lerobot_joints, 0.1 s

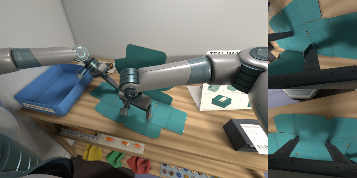R joints 95 -7 -101 106 78 -84 122, 463 167 17, 25 -3 -97, 13 99 0, 105. L joints 91 74 -101 110 114 -51 15, 555 333 41, 20 -60 -78, 22 80 -56, 0. Torso joints 576. Base. Head 24 44. Camera 126 48 526, 66 28 -70, 40 -92 1
{"right_j1.pos": 94.9, "right_j2.pos": -7.2, "right_j3.pos": -101.2, "right_j4.pos": 105.5, "right_j5.pos": 78.4, "right_j6.pos": -84.3, "right_j7.pos": 121.8, "right_grip.pos": 82, "left_j1.pos": 90.9, "left_j2.pos": 74.4, "left_j3.pos": -101.5, "left_j4.pos": 110.1, "left_j5.pos": 114.1, "left_j6.pos": -50.7, "left_j7.pos": 14.7, "left_grip.pos": 0, "t1.pos": 576.0, "forward.pos": 0.0, "left.pos": 0.0, "turn_left.pos": 0.0, "pan.pos": 23.6, "tilt.pos": 44.2}

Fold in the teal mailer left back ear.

{"right_j1.pos": 94.1, "right_j2.pos": -7.3, "right_j3.pos": -102.3, "right_j4.pos": 105.0, "right_j5.pos": 77.3, "right_j6.pos": -83.8, "right_j7.pos": 122.6, "right_grip.pos": 82, "left_j1.pos": 90.8, "left_j2.pos": 70.8, "left_j3.pos": -103.4, "left_j4.pos": 113.5, "left_j5.pos": 109.6, "left_j6.pos": -45.1, "left_j7.pos": 20.8, "left_grip.pos": 0, "t1.pos": 574.9, "forward.pos": -0.1, "left.pos": 0.0, "turn_left.pos": 0.0, "pan.pos": 23.7, "tilt.pos": 44.1}
